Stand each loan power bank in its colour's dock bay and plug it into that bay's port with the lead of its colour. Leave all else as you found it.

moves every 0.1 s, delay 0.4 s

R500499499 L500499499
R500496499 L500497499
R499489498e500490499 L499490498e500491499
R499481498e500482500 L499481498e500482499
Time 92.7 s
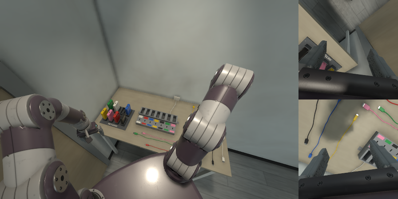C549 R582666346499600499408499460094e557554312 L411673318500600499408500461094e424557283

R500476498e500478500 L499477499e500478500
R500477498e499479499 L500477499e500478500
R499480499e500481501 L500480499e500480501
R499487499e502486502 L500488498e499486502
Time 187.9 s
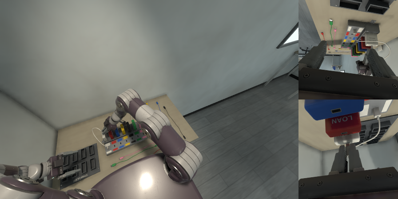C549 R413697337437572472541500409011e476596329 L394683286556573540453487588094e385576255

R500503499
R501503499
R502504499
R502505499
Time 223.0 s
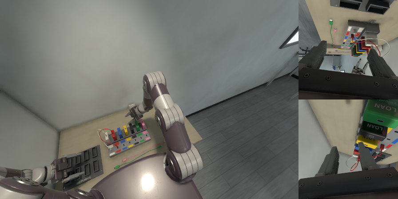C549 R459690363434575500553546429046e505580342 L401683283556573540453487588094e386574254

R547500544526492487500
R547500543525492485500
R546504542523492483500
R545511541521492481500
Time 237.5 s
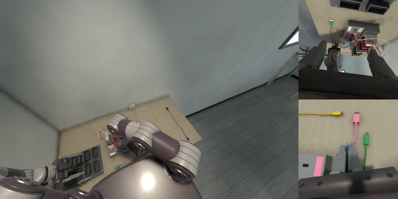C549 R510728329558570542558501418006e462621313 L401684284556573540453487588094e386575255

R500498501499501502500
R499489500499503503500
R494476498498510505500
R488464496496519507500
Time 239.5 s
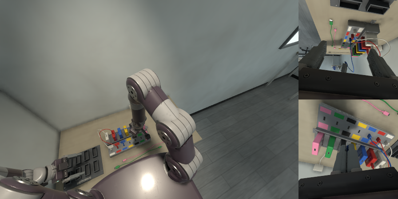C549 R473684332480597515441501419006e493560314 L401684283556573540454487588094e386575254

R465508517512515507500
R469524504506508504500
R476535491
R483537486
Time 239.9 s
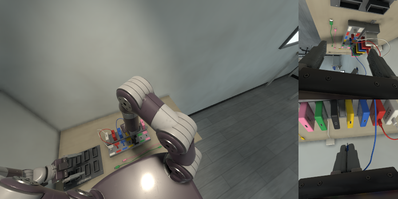C549 R457675344469578555413501450006e488561305 L401684283555573540454487588094e386575255

R487533486
R491524490
R495515494
R499508497
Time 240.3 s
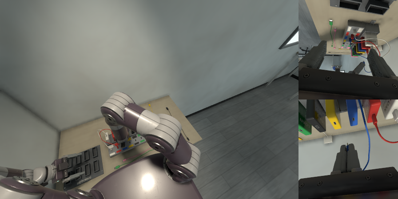C549 R445686345472572564408501460006e473574302 L401684283555573540454487588094e387575254

Re504503498 Le498501500
hold
hold
R501499500
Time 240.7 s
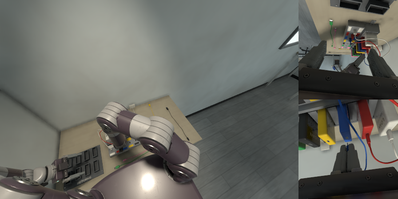C549 R441695342472572564409500459006e467585301 L401684283556573540453487588094e387575254

R501500499
R502503497499500499500
R502506495498500499500
R502504496
hold
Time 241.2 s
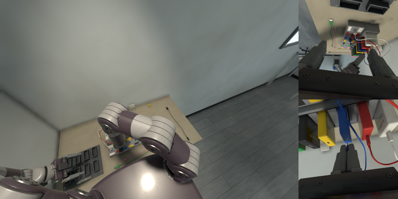C549 R441695342472572564409500459006e468585300 L401683283555573540454487588094e386574255

hold
R501500501
R500502505
R499504508
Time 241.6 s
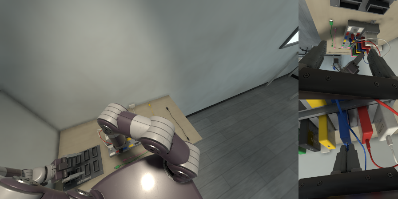C549 R441697340472573562409500459006e467586300 L401683283556573540454487588094e386574254

R500504505
R501504500
R502506499
R502507500
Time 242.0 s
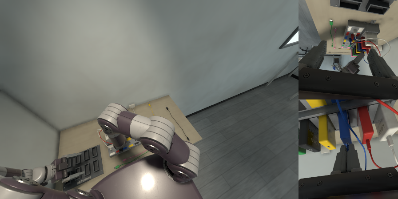C549 R441697341472573562409500459006e467586301 L401683283556573540454487588094e386574255

hold
hold
R501507501
R501509500
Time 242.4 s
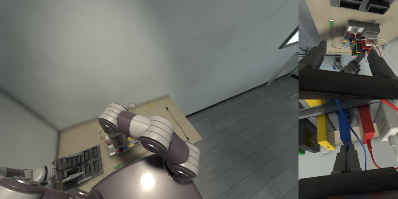C549 R440698342472572563409500459006e467588302 L401683284555573540454487588094e386574255

R501510500498499499500
R502511501
R502510501
hold
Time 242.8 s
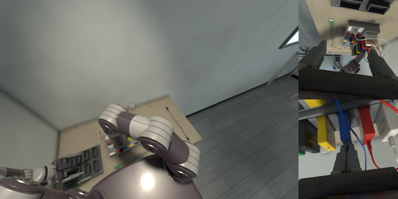C549 R440698342472572564409500459006e466588302 L401683284555573540454487588094e386574255

hold
R502504500497500499500
R502501499497500499515
R502500498
R501499499
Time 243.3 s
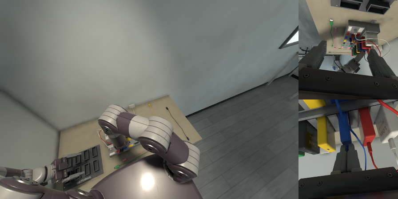C549 R440699342471572564409500459006e466589302 L400683284555573540454487588094e385574255

hold
R502498499
R503493496
R505488493500499500525
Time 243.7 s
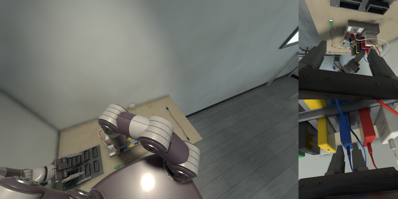C549 R441699341472573562409500459021e467588301 L401683283556573540454487588094e386574254

R510481494501496498500
R515478500503491494500
R522483516507481488500
R528490533510473482500
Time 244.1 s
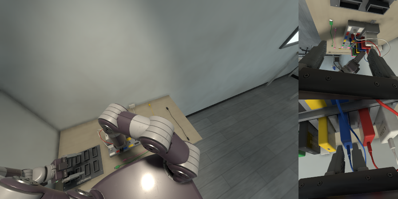C549 R441698341472574562409500459021e467587301 L401683283556573540454487588094e386574254

R532496545513467478500
R533498551515465476500
R534499551517465475500
R533499550518465475500
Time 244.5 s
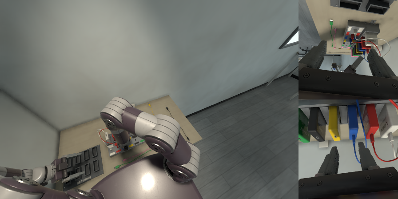C549 R447690343469573561417511445046e473579304 L401683284556573540454487588094e386574255

R533499550519465475500
R533498550519466474500
R532498549520467473500
R532500548520468472500
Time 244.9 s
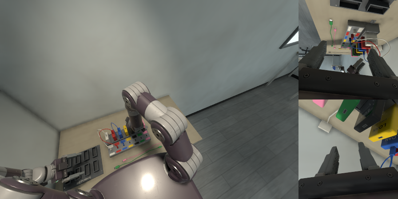C549 R461689363463572558465548419046e488579322 L401683283556573540453487588094e386574254

R531504547520469472500
R529509544520469471500
R527519541519470470500
R525527538519471469500
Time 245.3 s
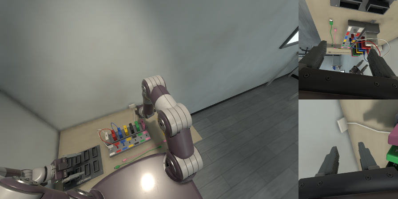C549 R474689385460571558530570435046e504581336 L401683283556573540453487588094e386574254

R523532535519471468500
R522535533517472468500
R519536528514476472500
R514534522511481478500
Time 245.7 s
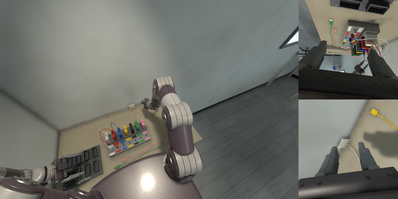C549 R487694405462570560580558482046e515589344 L401683283555573540453487588094e386574254

R508528513507489486500
R503519505504496494500
R500509500502499498500
hold
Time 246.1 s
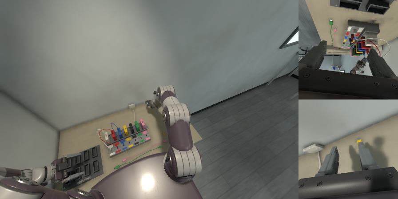C549 R497710420469571563594515530046e520608349 L401683283555573540453487588094e386574254

hold
hold
hold
hold
